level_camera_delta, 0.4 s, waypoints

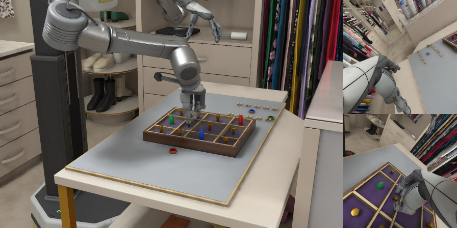R 61 499 1280, 1 100 0, 33 0 94, 24, tips 15 31 134, 26 71 135, 6 71 135, -11 44 71. L 125 321 1721, 0 100 0, -98 0 20, 104, tips 9 10 133, 25 -112 135, 6 -113 135, -11 -113 131. Base. Camera 563, 0 35 94, 100 0 0

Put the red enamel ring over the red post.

R490455476501515501501t500500500i500500500m500500500r500500500 L500500500500500500500
